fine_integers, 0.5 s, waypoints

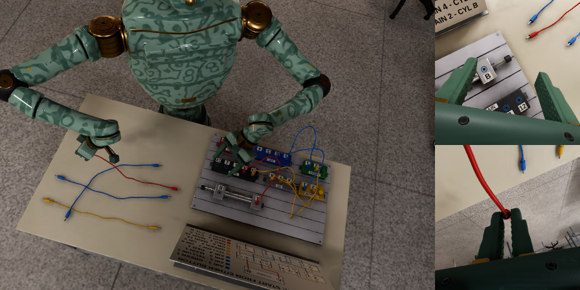R 294 -409 1002, -17 -56 -81, 83 -53 19, 10. L 456 59 1038, 21 -54 -82, -93 -37 0, 72. Base. Camera 830 -144 2083, -39 17 -90, 23 97 9
29405,-40887,100209,23406,11917,-5942,1037,45632,5927,103768,22367,-15175,7092,7166,0,0,0

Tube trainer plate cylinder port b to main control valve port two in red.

35046,-32333,110683,25302,10909,-2010,40,41306,2265,102638,22369,-15173,7091,7166,2,1,0
